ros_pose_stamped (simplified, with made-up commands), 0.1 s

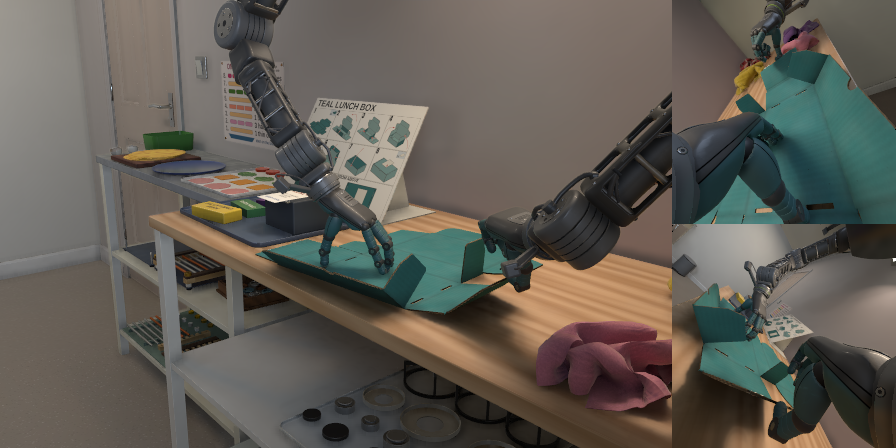R 1 -193 936, 44 36 -82, 27 82 50, 29, tips 16 16 107, 16 77 107, 7 44 74, -10 40 66. L -35 97 875, 5 -1 -100, -40 92 -3, 96, tips 16 12 122, 21 -106 124, 4 -106 125, -13 -107 122. Base. Camera -777 -700 1250, 64 72 -27, 75 -66 0
right_pose: {position: {x: 0.0010, y: -0.1931, z: 0.9355}, orientation: {x: 0.189, y: 0.936, z: 0.230, w: 0.187}}
right_gripper: {position: 0.0288}
right_thumb: {thumb_x: 0.0160, thumb_y: 0.0164, thumb_z: 0.1067}
right_index: {index_x: 0.0161, index_y: 0.0768, index_z: 0.1073}
right_middle: {middle_x: 0.0066, middle_y: 0.0437, middle_z: 0.0741}
right_ring: {ring_x: -0.0099, ring_y: 0.0402, ring_z: 0.0656}
left_pose: {position: {x: -0.0347, y: 0.0966, z: 0.8748}, orientation: {x: -0.206, y: 0.978, z: -0.008, w: 0.026}}
left_gripper: {position: 0.0960}
left_thumb: {thumb_x: 0.0159, thumb_y: 0.0118, thumb_z: 0.1220}
left_index: {index_x: 0.0211, index_y: -0.1060, index_z: 0.1241}
left_middle: {middle_x: 0.0039, middle_y: -0.1061, middle_z: 0.1252}
left_ring: {ring_x: -0.0125, ring_y: -0.1069, ring_z: 0.1215}
base: {forward: 0.0000, left: 0.0000, turn_left: 0.000}

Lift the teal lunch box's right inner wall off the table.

right_pose: {position: {x: -0.0012, y: -0.1634, z: 0.9721}, orientation: {x: 0.192, y: 0.927, z: 0.261, w: 0.191}}
right_gripper: {position: 0.0270}
right_thumb: {thumb_x: 0.0180, thumb_y: 0.0184, thumb_z: 0.1058}
right_index: {index_x: 0.0163, index_y: 0.0768, index_z: 0.1069}
right_middle: {middle_x: 0.0066, middle_y: 0.0437, middle_z: 0.0742}
right_ring: {ring_x: -0.0099, ring_y: 0.0403, ring_z: 0.0650}
left_pose: {position: {x: -0.0333, y: 0.1020, z: 0.8564}, orientation: {x: -0.200, y: 0.979, z: 0.005, w: 0.025}}
left_thumb: {thumb_x: 0.0163, thumb_y: 0.0084, thumb_z: 0.1221}
left_index: {index_x: 0.0210, index_y: -0.1060, index_z: 0.1242}
left_middle: {middle_x: 0.0069, middle_y: -0.1067, middle_z: 0.1274}
